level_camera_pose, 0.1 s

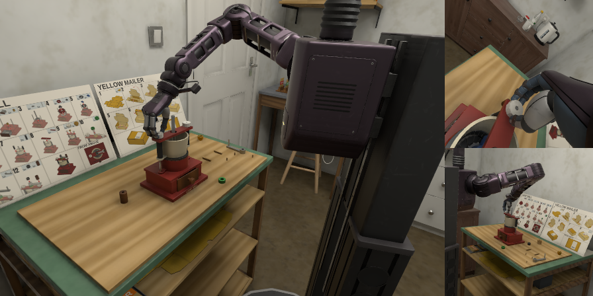R -172 306 721, 0 100 0, -60 0 -80, 17, tips 7 24 104, 20 53 105, 6 55 105, -8 33 49, -18 33 44. Base. Camera 523, 2 43 90, 100 -5 0
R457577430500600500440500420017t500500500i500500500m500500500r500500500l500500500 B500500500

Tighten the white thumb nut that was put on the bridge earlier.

R457576430500600500428500430003t512522493i498490496m499489495r499501499l500501499
